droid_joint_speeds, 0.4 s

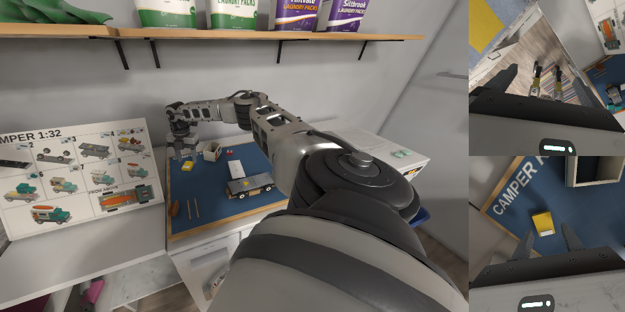R joints 89 50 -101 57 -84 79 -106, 541 -420 64, 0 0 -100, -92 -39 0, 56. L joints 133 21 -113 79 -51 94 -129, 458 102 344, 0 0 -100, 0 -100 0, 110. Torso joints 430. Base. Head -58 36. Camera 87 -74 469, 43 -69 -59, -85 -53 0

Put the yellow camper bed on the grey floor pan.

[-0.03, -0.09, 0.01, -0.15, 0.02, 0.01, -0.12, 0.50, 0.00, 0.00, 0.00, -0.01, 0.00, 0.00, 0.00, 0.00, 0.000, 0.000, 0.000, 0.000, 0.00, 0.00]
